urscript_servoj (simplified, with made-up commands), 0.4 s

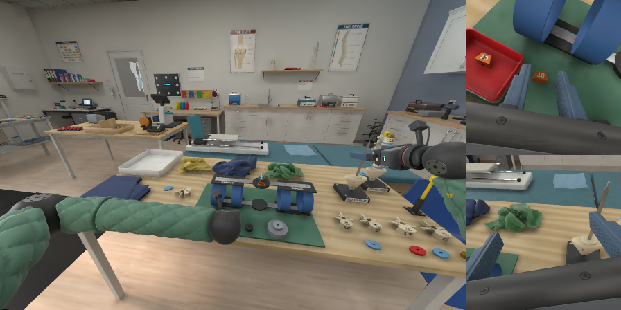R joints -11 52 55 138 -127 76 11, 523 -647 315, 93 -20 -29, -16 -97 17, 110. L joints 82 20 -96 130 -156 99 99, 618 -113 67, 81 -12 -57, -15 -99 0, 32. Torso joints 522. Base. Camera 148 -29 536, 88 -24 -41, -26 -97 0
right: servoj([-0.1970, 0.9032, 0.9624, 2.4035, -2.2245, 1.3300, 0.1931])
right: rq_move(0)
left: servoj([1.4328, 0.3521, -1.6834, 2.2709, -2.7223, 1.7234, 1.7256])
left: rq_move(181)
set_torso([0.522])
set_base([0.000, 0.000, 0.0000])

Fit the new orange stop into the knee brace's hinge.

right: servoj([-0.1977, 0.9021, 0.9618, 2.4037, -2.2254, 1.3290, 0.1927])
left: servoj([1.4647, 0.3479, -1.7616, 2.2320, -2.7348, 1.6526, 1.7709])
left: rq_move(167)
set_base([0.000, 0.000, 0.0001])
